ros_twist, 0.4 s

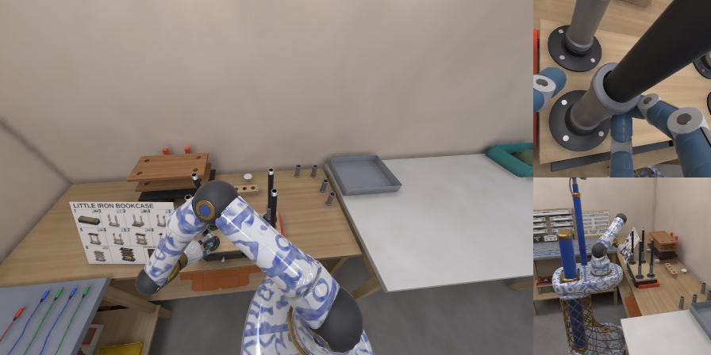R 371 340 919, 71 -41 -57, -48 -88 3, 33, tips 0 -56 147, 8 4 147, -7 4 147. Base. Head -6 46. Camera 20 143 1609, 69 -7 -72, -10 -100 0

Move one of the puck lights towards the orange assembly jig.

twist: {linear: {x: -0.045, y: 0.010, z: 0.033}, angular: {x: 0.00, y: 0.00, z: 0.00}}
gripper: {position: 0.076}
thumb: {thumb_x: 0.000, thumb_y: 0.020, thumb_z: -0.002}
index: {index_x: 0.084, index_y: 0.049, index_z: -0.001}
middle: {middle_x: -0.086, middle_y: 0.051, middle_z: -0.001}
cmd_vel: {linear: {x: 0.000, y: 0.000}, angular: {z: 0.000}}
head: {pan: 0.00, tilt: 0.00}
